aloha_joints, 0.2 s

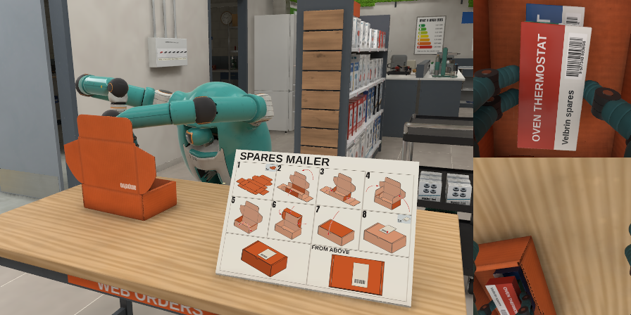R joints 121 78 -75 125 103 -88 -96, 430 -180 144, 9 1 -100, -98 16 -8, 126, tips 0 -75 146, 12 74 147, -12 74 147. L joints 123 23 -86 60 -86 95 63, 568 -13 57, 0 23 -97, 100 0 1, 51, tips 0 34 146, 12 -34 147, -12 -35 147. Torso joints 380. Base. Camera 1609 985 501, -85 -48 -24, -49 87 -1
[2.139, 0.396, -1.503, 1.054, -1.494, 1.665, 1.107, 0.41, 0.000, 0.034, 0.146, 0.012, -0.034, 0.147, -0.012, -0.035, 0.147, 2.104, 1.364, -1.306, 2.184, 1.797, -1.533, -1.679, 1.00, 0.000, -0.075, 0.146, 0.012, 0.074, 0.147, -0.012, 0.074, 0.147, 0.380, 0.000, 0.000, 0.000]

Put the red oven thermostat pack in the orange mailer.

[2.140, 0.397, -1.503, 1.055, -1.494, 1.666, 1.107, 0.46, 0.000, 0.038, 0.145, 0.012, -0.038, 0.147, -0.012, -0.039, 0.147, 2.104, 1.364, -1.307, 2.184, 1.797, -1.533, -1.680, 1.00, 0.000, -0.075, 0.146, 0.012, 0.074, 0.147, -0.012, 0.074, 0.147, 0.380, 0.000, 0.000, 0.000]
